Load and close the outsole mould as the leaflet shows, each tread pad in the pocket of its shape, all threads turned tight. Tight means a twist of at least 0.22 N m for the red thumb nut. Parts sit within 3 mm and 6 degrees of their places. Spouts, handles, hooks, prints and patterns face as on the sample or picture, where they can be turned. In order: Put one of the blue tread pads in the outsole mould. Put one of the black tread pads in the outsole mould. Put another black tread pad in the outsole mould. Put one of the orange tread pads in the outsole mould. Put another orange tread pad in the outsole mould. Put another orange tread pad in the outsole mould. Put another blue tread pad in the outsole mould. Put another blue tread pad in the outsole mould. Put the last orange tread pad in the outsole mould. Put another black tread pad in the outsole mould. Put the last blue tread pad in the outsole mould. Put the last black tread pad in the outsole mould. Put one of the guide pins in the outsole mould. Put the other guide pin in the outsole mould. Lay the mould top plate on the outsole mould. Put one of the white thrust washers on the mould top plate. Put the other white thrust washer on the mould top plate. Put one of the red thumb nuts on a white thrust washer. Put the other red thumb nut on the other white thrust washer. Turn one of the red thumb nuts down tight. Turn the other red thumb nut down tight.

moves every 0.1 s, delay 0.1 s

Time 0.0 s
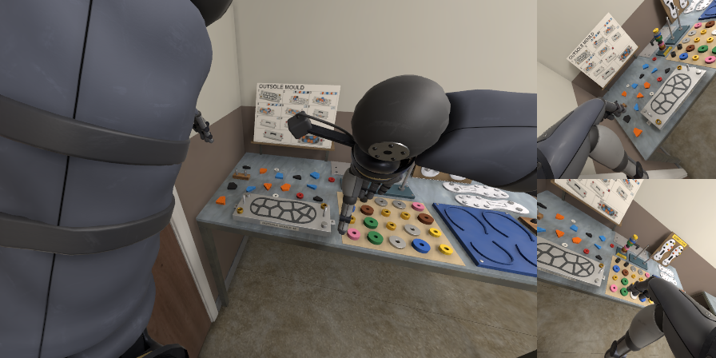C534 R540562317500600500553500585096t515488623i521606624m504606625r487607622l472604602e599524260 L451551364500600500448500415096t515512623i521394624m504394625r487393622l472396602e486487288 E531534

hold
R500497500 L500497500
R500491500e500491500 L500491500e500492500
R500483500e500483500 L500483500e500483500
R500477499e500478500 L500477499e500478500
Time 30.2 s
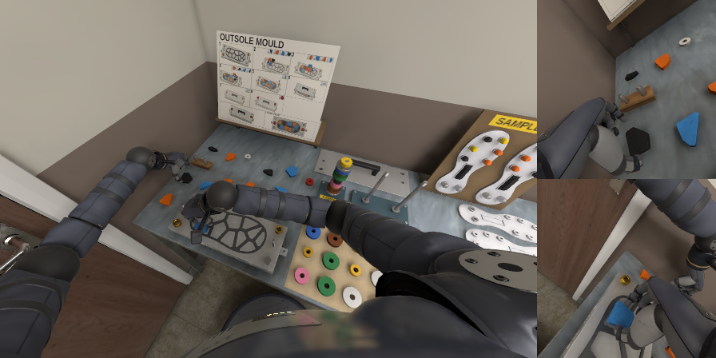C552 R447643315499600501405498531021t515522624i515572625m506544565r490542558l478541553e549613305 L414649373500600502489502401041t515492624i515414626m506456574r490460566l478461560e395598270 E486552

R500509502 L500514500
R500510501 L501513499i500504500
R500507500 L500508500t500496500i500504500
R500504499 L500503500t500497500i500504500
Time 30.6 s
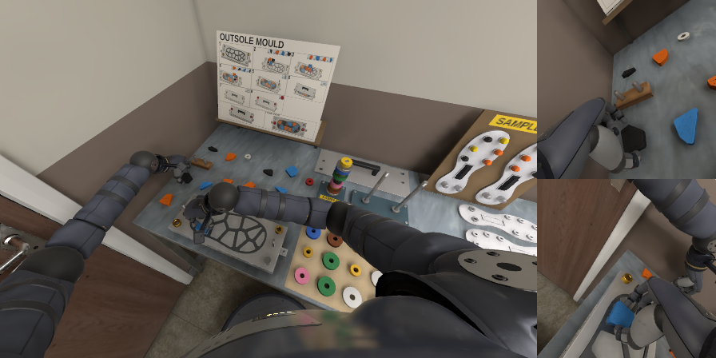C552 R447645315498600500405498530021t515522624i515572625m506544565r490542558l478541553e549614304 L414653373500600502489502401033t515486624i515418626m506456574r490460566l478461560e396599270 E486552

Lt500497500i500505500
Lt500497500i500505500
Lt500501500i500501500
Lt501496500i501505499m500500499r500500499l501500499
Lt501493499i501507499m500500497r500500497l501500497
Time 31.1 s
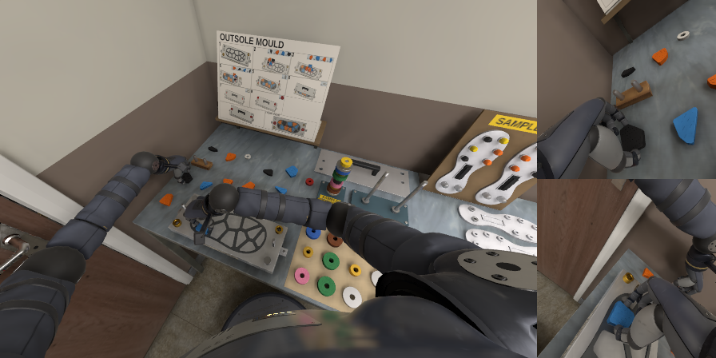C552 R447646315498600500405498530021t515522624i515572625m506544565r490542558l478541553e549614304 L414654373500600502489502401029t515484624i515422626m506456574r490460566l478461560e396599270 E486552

Rt500505499i501495499 L500498500
R501500501500499500500t500502500i500498500 L501487500500501500500t500492499i500507499m500500497r500500497
Rt500499500i500501500 L506475500500504500500m500500497r500500497l500500498e492489502
R500499500t500498500i500502500 L520470499500512500500m500500497l500500498
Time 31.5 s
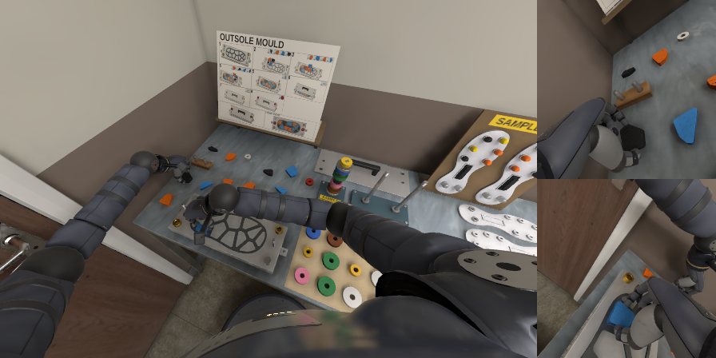C552 R447646315498600500404498529022t515522624i515572625m506544565r490542558l478541553e550614304 L414652373500600502489502401027t515483624i515423625m506456571r490460563l479461557e396599270 E486552

R500498500t500497500i500503500 L536472497500521500500m500500497r500500497l500499498
R500492500t500496500i500504500 L544480494500527500500m500500497r500499497l501499498
R503486500500499501500m500500501r500500501l500500501 L544488491500530500500
R513486503500491500500t500497500m500499505r500498503l501498503 L541495488499530500500m500499497l500499498
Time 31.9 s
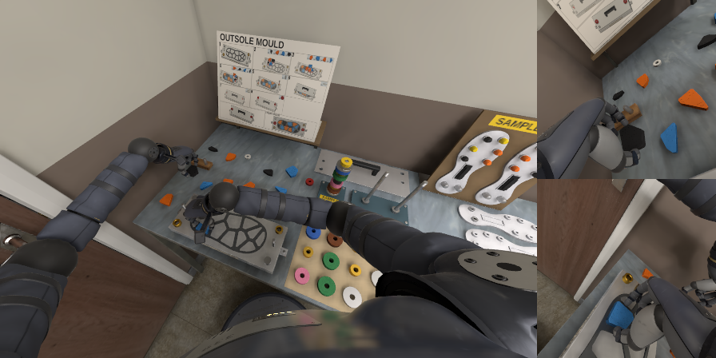C552 R447645315498600500404498529026t515519624i515575625m506544565r490542558l478541553e549614305 L427641372500600502462502407027t515483624i515424625m506456567r490460560l479460554e395595273 E486552

R525490507500482500500i500501500m500500506r500498504l500499503 L537498485499530500500
R536495511500474500500i500501500m500500506r500498504 L534499482500531500500r500499499
R543498513500470500500m500500505r500498503l500500502 L531500478500531499500
R546499513500468500500r500499503 L526500474500530499500
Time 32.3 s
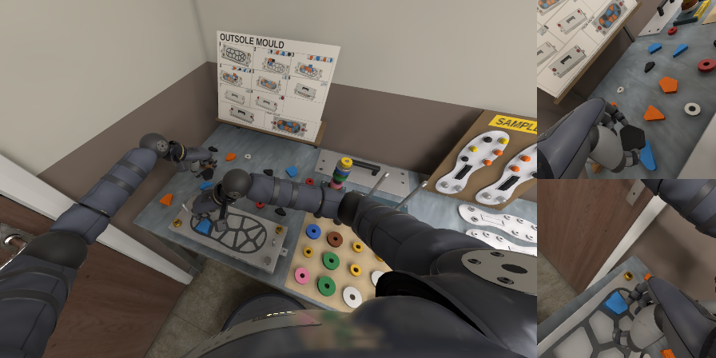C552 R456641318498600500400498506030t515516624i515577625m506544570r490540562l478540556e559608310 L443639365501600501425501434028t515483624i515424625m506455564r490459558l479459553e398594276 E486552

R545499513500467500500r500500502 L522500471500530500500
R545499513500466500500m500500501l500500502 L518500468500530500500
R546500513499466500500r500501501 L515500465499530500500
R546501513499467499500r500501501 L511500461499530500500
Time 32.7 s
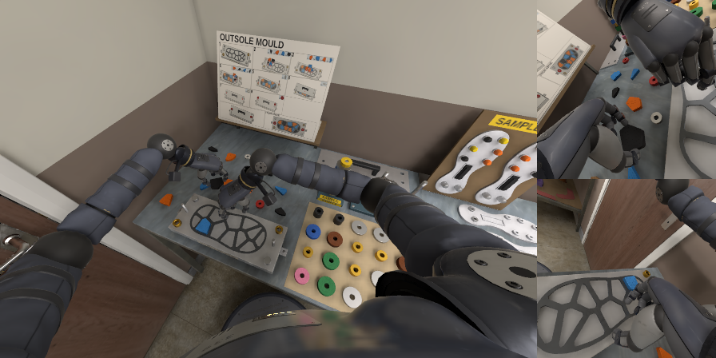C552 R476640323498600500409498459030t515516624i515578625m506544574r490539564l478540557e573600314 L453639353501600501404502473028t515483624i515424625m506455564r490458558l479459552e400596276 E486552

R546501513500467499500r500501501l501500501 L508500459499530500500
R546501513500466499500r500500501 L503502457499529500500e492500493
R545502513500467500500l501499501 L500503459499526500500
R542507512500470499500 L499507468500519500500
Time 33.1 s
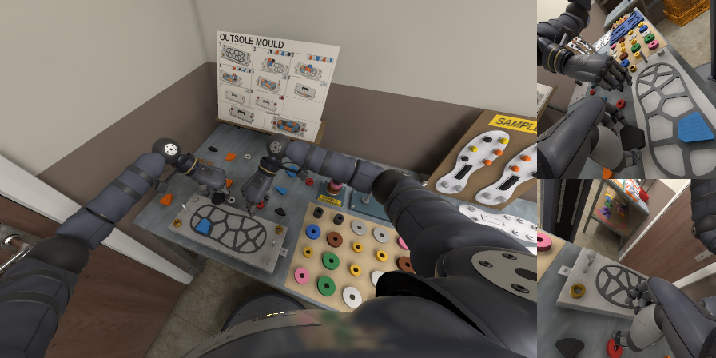C552 R495641329499600499439498421030t515516624i515578625m506544574r490540566l479540559e578595316 L457640336502600500401502517028t515483624i515424625m506455564r490458558l479459552e397596274 E486552

R536514510500473499500 L499509479500512500500
R525519507500481499500 L498507489499506500500
R514520504500490499500
R506514501500496499500
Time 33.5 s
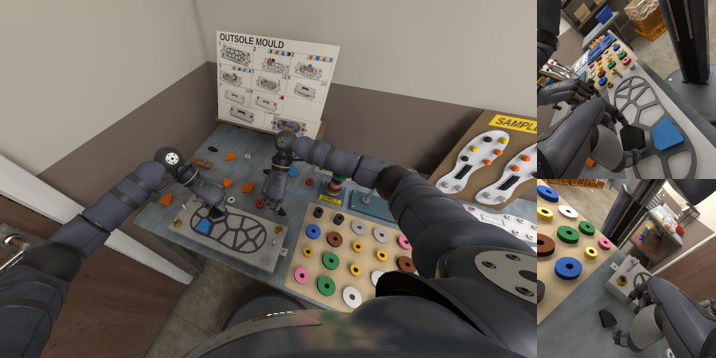C552 R510645333499600498472498404030t515516624i515578625m506544574r490540566l479539560e579593317 L457642326502600500407502537028t515483624i515424625m506455564r490458558l479459552e395597271 E486552

hold
hold
hold
R499507500t500505500i500496500 L500504500500501500500
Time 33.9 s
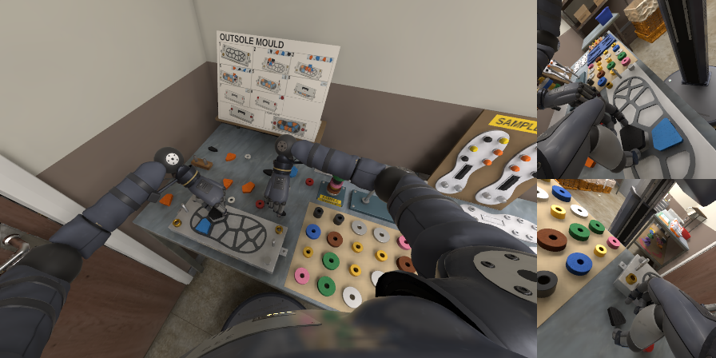C552 R512649333499600498476498403030t515516624i515578625m506544574r490540566l479539560e579594317 L457643326502600499407502537028t515483624i515424625m506455564r490458558l479459552e396597271 E486552

R499514500500499500500 L500509499500502500500
R500513500i500496500 L500510499
R500507500t500504500i500496500 L499507500
R500503500t500504500i500496500 L500503500
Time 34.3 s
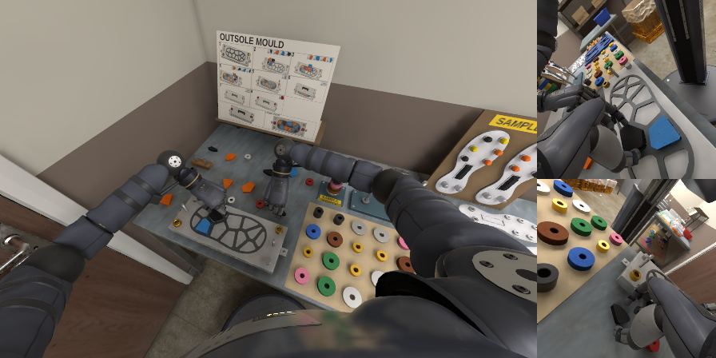C552 R512653333499600498477498403024t515520624i515574625m506544574r490540566l479539560e577595316 L457646325502600499408502539028t515483624i515424625m506455564r490458558l479459552e396598271 E486552

Ri500496500 L500501500
Rt500504500i500496500 L500500500
Rt500504500i500496500
Rt500504500i500496500
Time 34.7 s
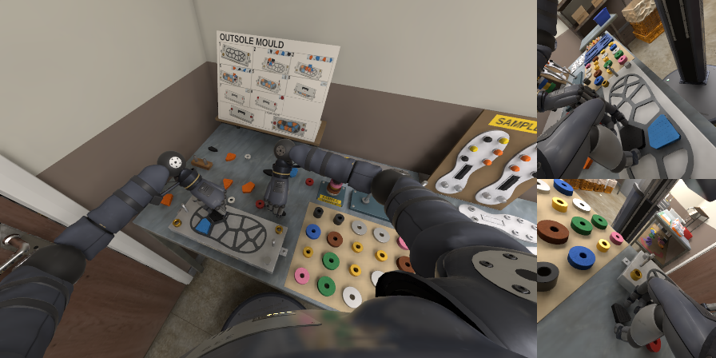C552 R511654333499600498477498403017t515525624i515570625m506544574r490540566l479539560e577595316 L456646325502600499408502539028t515483624i515424625m506455564r490458558l479459552e396599271 E486552

Rt500504500i500496500
Rt500504500i500496500
Rt500502499i500497499
Rt501506498i501494498m500500497r500500497l500500498 Lt500494500i501505500
Lt500498500i500502500
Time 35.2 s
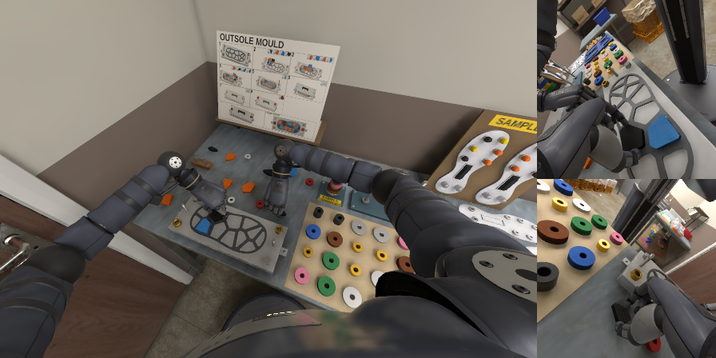C552 R511654333500600498477498403013t515527624i515567625m506544574r490540566l479539560e577595316 L456646325502600499408502539028t515483624i515424625m506455564r490458558l479459552e396599271 E486552

Rt501508499i501494499m500500497r500500497l501500497 Lt500501500i500499500
Rt500507499m500500497r500500497l501501497 L500499500500499500500t500503500i500498500
R500498499m500500497r500500497 L500498500t500504500i500497500
R499488499i500493499m500500497r500500497l500500498 L500492500500500500500t500504500i500496500
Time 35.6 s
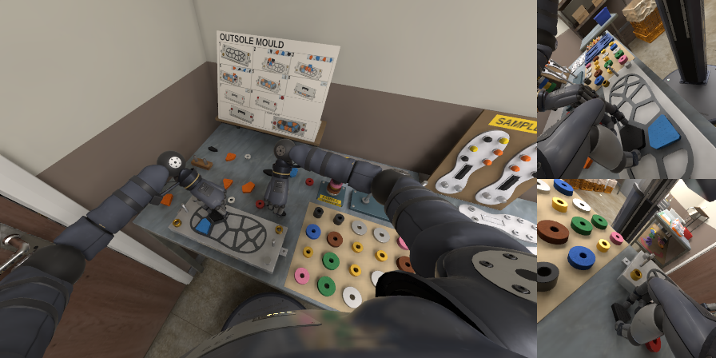C552 R512654333500600498476498403012t515528624i515567625m506544570r490540562l479540556e577595316 L456646325502600499407502538031t515485624i515422625m506455564r490458558l479459552e396599271 E486552

R496476499500502500500m500500497r500501497l500500498 L499485501500500500500t500506500i500494500m500501504r500501503l500501502
R482469498500507500500 L494479509500492500500m500500506r500503503l501502503
R467469495500513500500i501493498m500500497l500501498e490492508 L487475518500482501500m500500506r500501506l500501505
R452479492500519500500 L481465526500475501500m500500506l500501504
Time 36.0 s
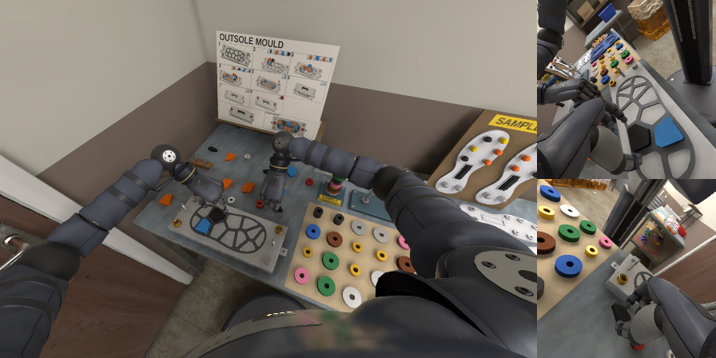C552 R506644333499600499470498405012t515528624i515567626m506544566r490540559l479540554e577593317 L454639328502600499405502530039t515490624i515416625m506456569r491460561l479461555e395597271 E486552

R445490490500522500500m500501498r499501499 L479456530500472500500l500500503
R442497489500523500500 L479449531500472500500m500501503r500500502
R442499490500523501500 L480445530501472501500r500500502l500500502e488474506
R442500490500523501500 L481444529500472501500e489471507
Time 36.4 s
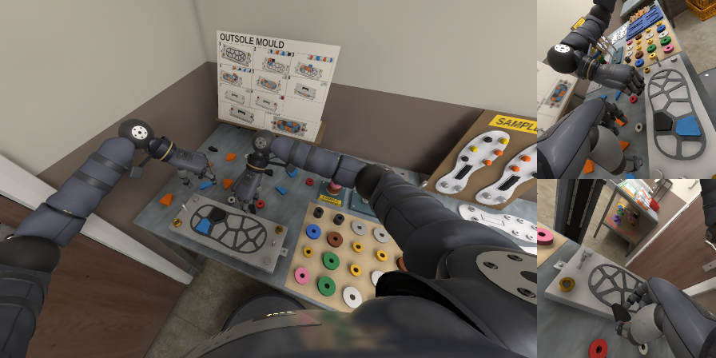C552 R483639329500600499441499419013t515528624i515566625m506545564r490541558l478541553e567594319 L446620341501600500401501490040t515491624i515415625m506456574r490460565l479461558e390590272 E486552

R442500490500524501500 L481447528500472500500
R442500490500524501500 L481456528500473500500
R442501490501523500500 L482467526500475500500
R445502491501522500500 L486481521500480500500
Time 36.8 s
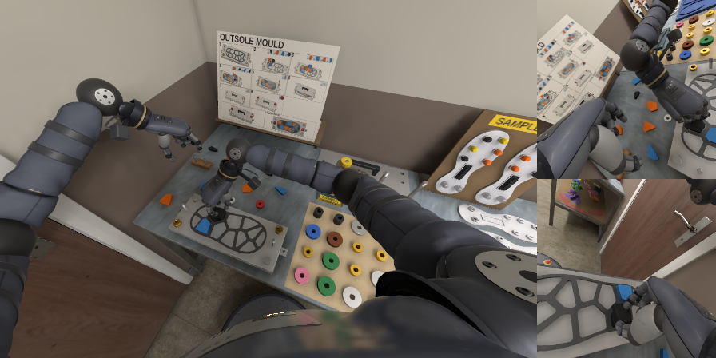C552 R458639325499600498417498444013t515528624i515566625m506545564r490541558l478541553e554598319 L438599353500600500413500451040t515491624i515415625m506457574r490460566l478461560e387578275 E486552

R451502492501520501500 L490491515500486501500
R464506494501515501500 L495497508500493501500
R478510496500509501500e485502496
R491509498500504500500
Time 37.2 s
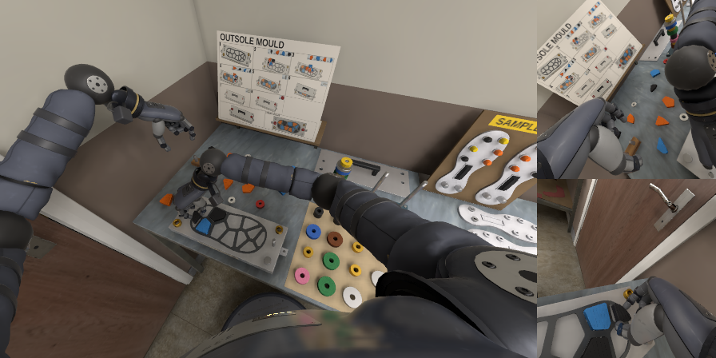C552 R440641322499600499406499467013t515528624i515566625m506545564r490541558l478541553e540599316 L434595359500600500423500437040t515491624i515415625m506457574r490460566l478461560e387575277 E486552

R498503500
R500500500501500501500
hold
hold
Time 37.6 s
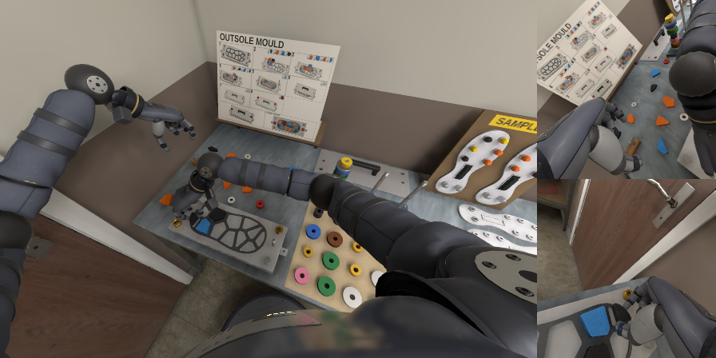C552 R438642321498600499405498469013t515528624i515566625m506545564r490541558l478541553e538599316 L434595359500600500423500437040t515491624i515415625m506457574r490460566l478461560e387575277 E486552

R501506500499501499500
R501511501499502499500
R500510501
R500507500500501500500
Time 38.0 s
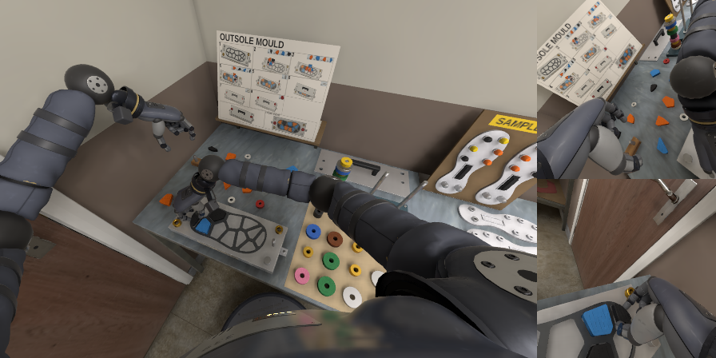C552 R439645322499600499405499470013t515528624i515566625m506545564r490541558l478541553e538600315 L434595359500600500423500437040t515491624i515415625m506457574r490460566l478461560e387575277 E486552

hold
hold
hold
Rt501505499i501495499r500501499 L513495503
R500500500500499500500t500502500i500498500r500501500 L528490507
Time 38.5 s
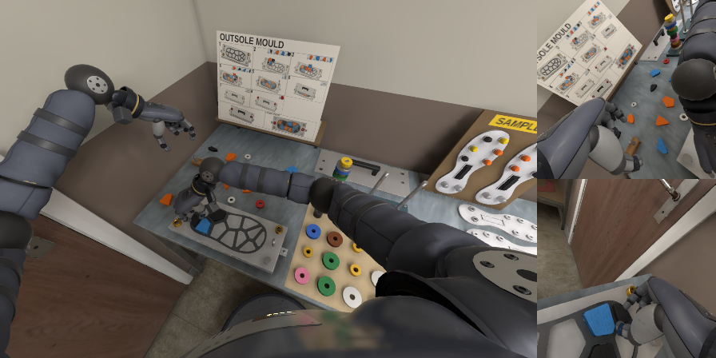C552 R438646321499600499404499471013t515528624i515566625m506545564r490541558l478541553e538601315 L434595359500600500423500437040t515491624i515415625m506457574r490460566l478461560e387575277 E486552

Rt500499500i500501500r500499500 L546491511
R501499501t500498500i500502500r500499500 L557496515
R501493501t500496500i500503500 L561499516
R500485500t500496500i500504500 L558500515
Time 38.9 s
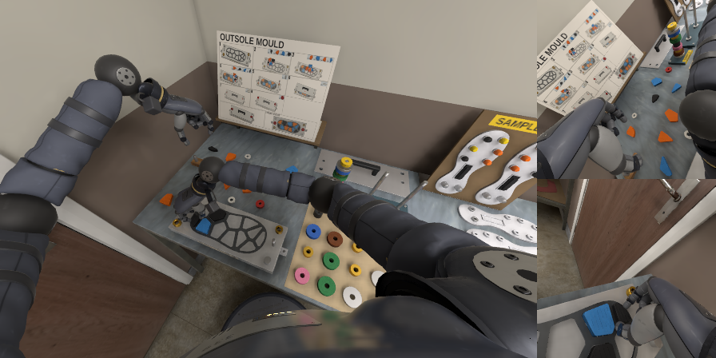C552 R439646322499600499405499470015t514527624i515568625m506545564r490541558l478541553e538600315 L452592363500600499422499437040t515491624i515415625m506457574r490460566l478461560e396573286 E486552

R500475499500501500500t500494500i500505500m500499504r500500502l500500502 L546501511
R500469499m500499507r500499506l500499503 L532501507
R500470500m500499507 L516500503
R499476500m500500506
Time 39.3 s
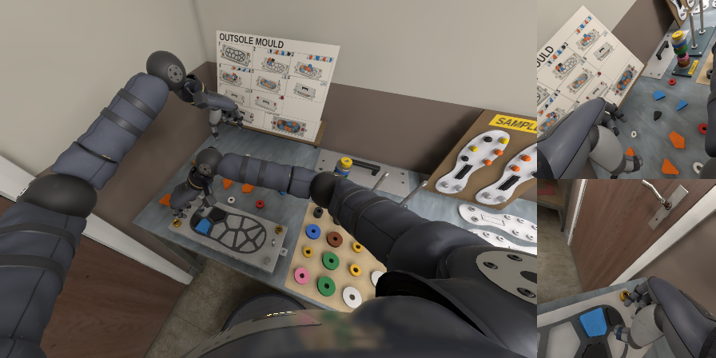C552 R438637321499600499404499471022t514521624i515573625m506544567r490540560l478540554e538597317 L471593368499600499423499437040t515491624i515415625m506457574r490460566l478461560e409572294 E486552

R500487500t501499500r500500502l500500502
Rr500500502
R500500500m500500501 L500500500
R500500500r500500502l501500502
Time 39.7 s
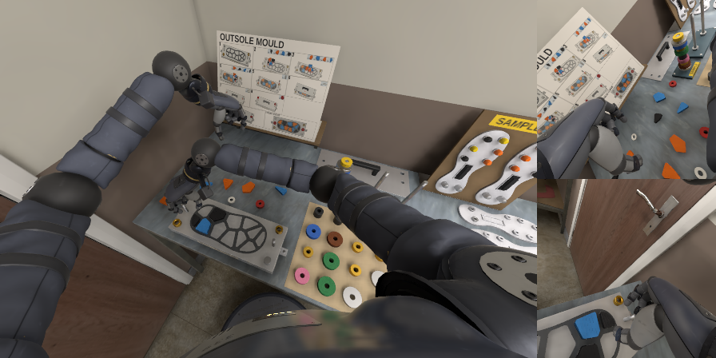C552 R439630322499600499404499471024t515520624i515574625m507544573r490540564l478540557e538595319 L473593368500600500423500437040t515491624i515415625m506457574r490460566l478461560e410572295 E486552

B500500501
B500500509
Rl500500501 B500500523
R499500499 L498500500 B500500540
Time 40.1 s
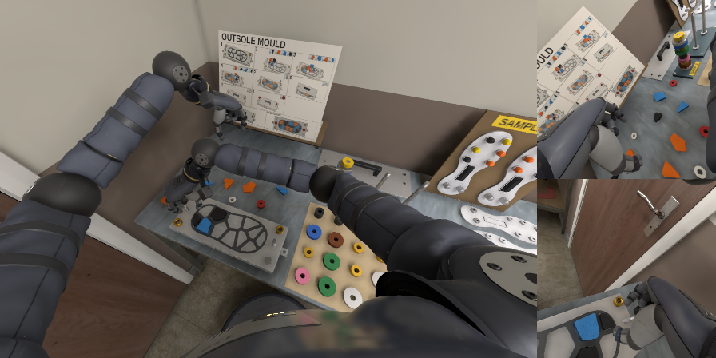C552 R438630322499600499404498471024t515520624i515574625m507543574r490540566l479540559e538595318 L473593368500600500423499437040t515491624i515415625m506457574r490460566l478461560e410572295 E486552

B500500553
L497500499 B500500563
R498500499 L498499499500499500500 B500500569
B500500570
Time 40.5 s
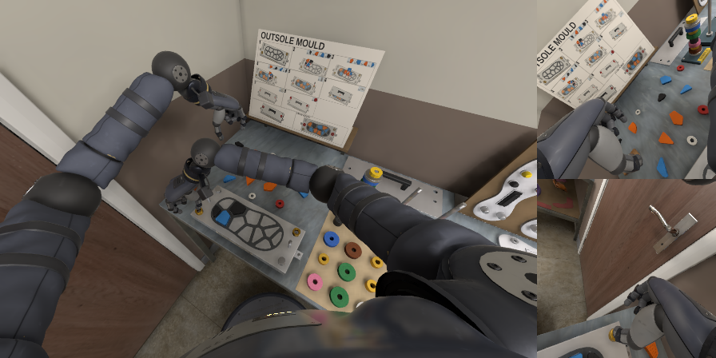C552 R438630321499600498404499471024t515520624i515574625m507543574r490540566l478540559e541595317 L473593368500600500423500437040t515491624i515415625m506457574r490460566l478461560e412572297 E486552

B500500566
L501500499 B500500559
B500500548
B500500534
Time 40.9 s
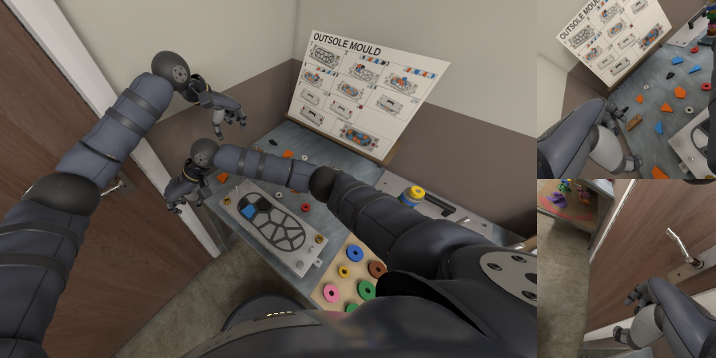C552 R438630321499600499404499471024t515520624i515574625m507543574r490540566l478540559e538595319 L472593368500600500423499436040t515491624i515415625m506457574r490460566l478461560e410572295 E486552

R502500500 L502500500 B500500517
L503500501
R503500501 L504500501
hold
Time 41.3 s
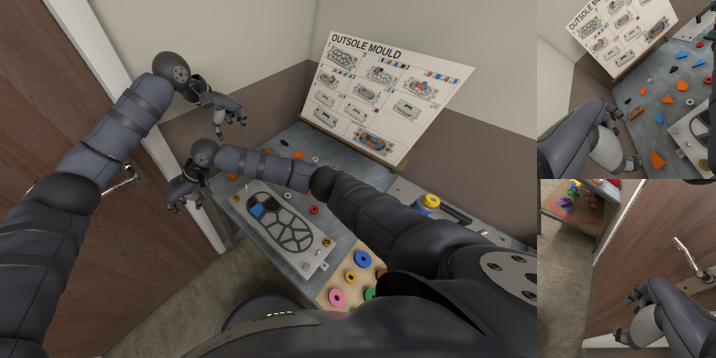C552 R438630321499600499404499471024t515520624i515574625m507543574r490540566l478540559e538595319 L473593368500600500423500436040t515491624i515415625m506457574r490460566l478461560e410572295 E486552

hold
hold
R507500506500507500500t500495500i500505500 L492494491
R516500514499515500500t500487500i500513500 L484490481
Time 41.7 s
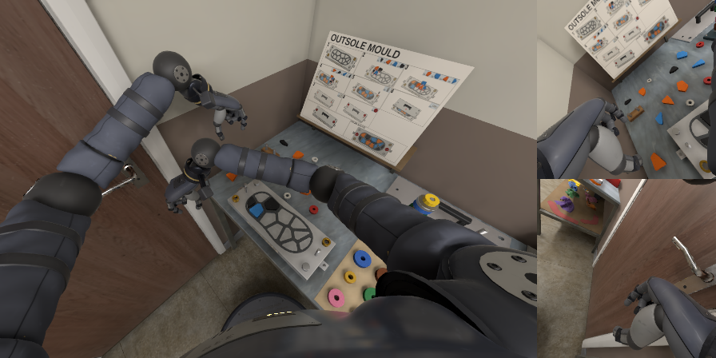C552 R439630322499600499404499472024t515520624i515574625m507543574r490540566l478540559e538595319 L473593368500600500423499436040t515491624i515415625m506457574r490460566l478461560e411572295 E486552

R524501520498522500500t500486500i500513500 L474492469
R528501524498527500500t500490500 L466496460
R531503527498530500500i500504500 L461499455
R532504528499531500500 L460500453
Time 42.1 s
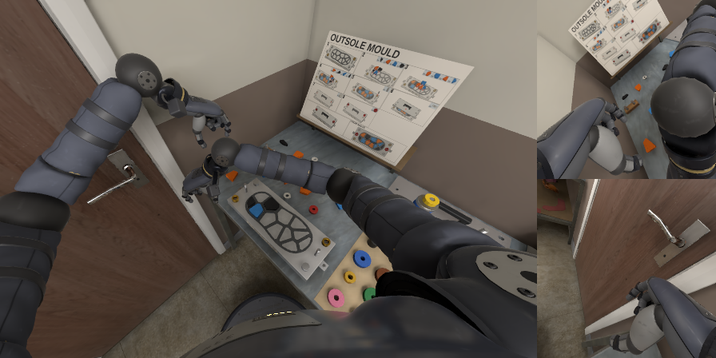C552 R449631331498600497400498506045t515506625i515587625m507544574r490540566l478540559e549597319 L460590354499600500423500436040t515491624i515415625m506457574r490460566l478461560e398575287 E486552

R533505529499531500500 L460501452
R534505529498531501500 L460500452
R534506528498531501500 L459500453
R533507527498531501500 L459500453
